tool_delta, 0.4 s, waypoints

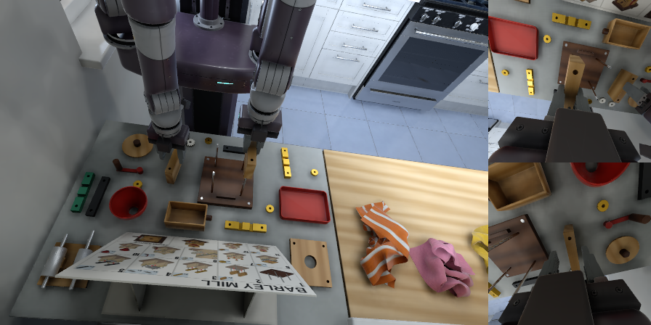R -118 611 410, 0 100 -1, -99 0 16, 46. L 97 507 390, 0 100 0, -100 0 5, 21. Base. Camera 716, 12 83 55, 99 -15 0

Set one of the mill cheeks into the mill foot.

L500500572500500500479 B500500500
